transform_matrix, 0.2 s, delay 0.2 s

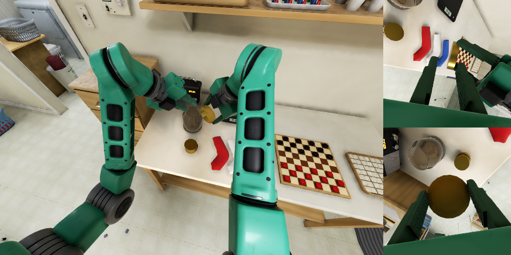R 566 230 323, 5 41 -91, -36 -84 -40, 66. L 506 280 370, 63 -27 -73, 49 -59 64, 32. Base. Camera 255 50 699, 45 40 -80, 67 -74 0
right matrix: 0.930 -0.364 0.054 0.566 -0.353 -0.840 0.412 0.230 -0.105 -0.402 -0.910 0.323; gripper: 0.066
left matrix: 0.598 0.491 0.634 0.506 0.764 -0.588 -0.265 0.280 0.243 0.643 -0.726 0.370; gripper: 0.032
base: 0.000 0.000 0.000

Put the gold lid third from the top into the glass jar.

right matrix: 0.930 -0.363 0.056 0.566 -0.353 -0.840 0.412 0.230 -0.102 -0.403 -0.910 0.323; gripper: 0.057
left matrix: 0.558 0.460 0.691 0.533 0.793 -0.540 -0.281 0.246 0.244 0.705 -0.666 0.343
